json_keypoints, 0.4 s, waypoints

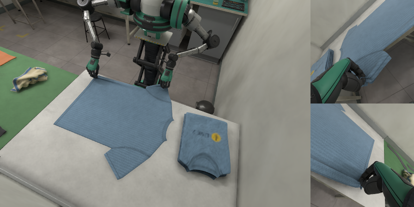R 476 -263 33, -1 -1 -100, 100 1 -2, 0, tips 12 51 119, 18 54 125, 3 57 125, -12 51 122, -28 53 109. L 347 242 36, -1 0 -100, -100 -1 1, 0, tips 12 -44 121, 17 -57 125, 4 -57 124, -12 -52 122, -28 -54 110. Base. Camera 1102 418 856, -56 -16 -81, -37 92 7
{"right": {"points": [477.4, -261.4, 152.7, 465.6, -262.7, 32.8, 485.6, -262.6, 32.5], "thumb": [12.2, 50.5, 119.3], "index": [17.7, 54.4, 124.8], "middle": [3.1, 56.9, 124.9], "ring": [-12.4, 50.6, 121.9], "little": [-27.8, 52.6, 109.4]}, "left": {"points": [347.2, 241.8, 156.1, 336.6, 242.1, 36.1, 356.6, 242.3, 36.0], "thumb": [12.0, -44.2, 121.5], "index": [16.7, -57.2, 125.3], "middle": [4.0, -56.6, 124.1], "ring": [-12.3, -52.0, 121.7], "little": [-27.8, -53.9, 109.6]}, "base": [0.0, 0.0, 0.000]}

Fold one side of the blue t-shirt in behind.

{"right": {"points": [478.5, -261.4, 155.4, 466.7, -262.5, 35.5, 486.6, -262.6, 35.2], "thumb": [18.8, 69.8, 108.3], "index": [19.7, 36.5, 116.8], "middle": [4.7, 47.4, 120.3], "ring": [-12.4, 50.5, 121.9], "little": [-27.6, 53.2, 109.4]}, "left": {"points": [348.4, 241.7, 164.4, 337.5, 242.0, 44.4, 357.8, 242.2, 44.3], "thumb": [19.6, -70.4, 107.5], "index": [19.4, -37.6, 116.9], "middle": [4.6, -49.8, 120.8], "ring": [-12.3, -51.9, 121.7], "little": [-27.7, -53.8, 109.7]}}
